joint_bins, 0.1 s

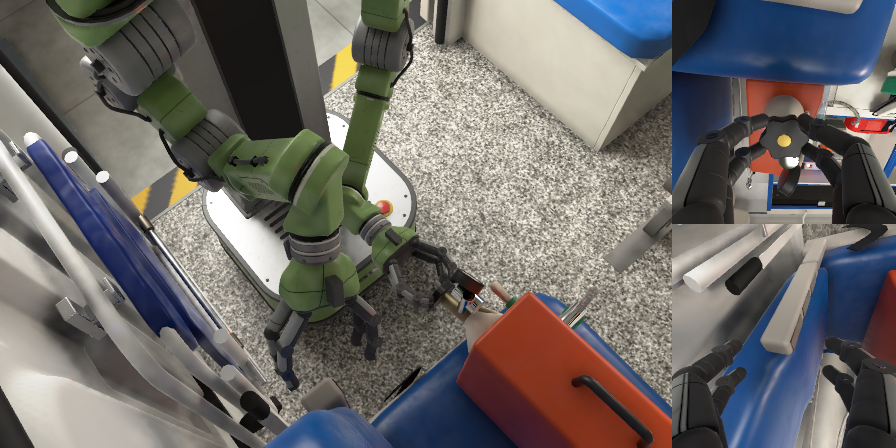R joints -10 -33 84 87 100 134 41, 497 -251 899, 51 -41 -76, 24 91 -33, 93, tips 18 -54 147, 18 54 147, -18 54 147, -18 -54 147. L joints -59 -12 14 54 -84 -79 63, 455 1 576, 100 5 0, -5 100 -7, 30, tips 20 22 146, 18 -24 146, -18 -28 146, -18 29 146. Torso joints 520. Camera 700 -304 1740, -37 19 -91, 62 78 -9

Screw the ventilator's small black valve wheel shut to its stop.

128 128 128 128 128 128 128 187 128 128 128 128 128 128 128 128 128 128 128 128 128 127 132 124 128 127 89 31 128 128 128 128 128 128 128 128 128 128 128 128 128
